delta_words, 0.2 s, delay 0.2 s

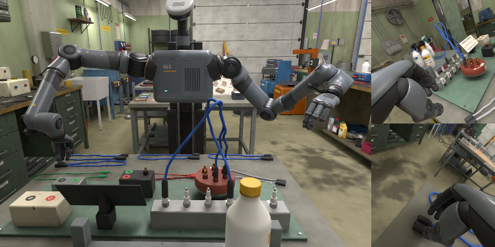R -542 440 988, -7 100 -2, -2 1 100, 24, tips 17 26 124, 25 67 124, 6 67 125, -13 40 66. L 428 252 829, -40 90 -14, 51 35 79, 24, tips 17 -27 124, 25 -67 124, 6 -67 124, -13 -40 67. Base. Camera 473, 0 28 96, 100 1 0

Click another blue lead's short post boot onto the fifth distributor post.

R left 1 down 20 away 1 ccw 1 open 1t500499500i500499500m500500500r500500500 L right 0t500500500i500500500m500500500r500500500 B500500501
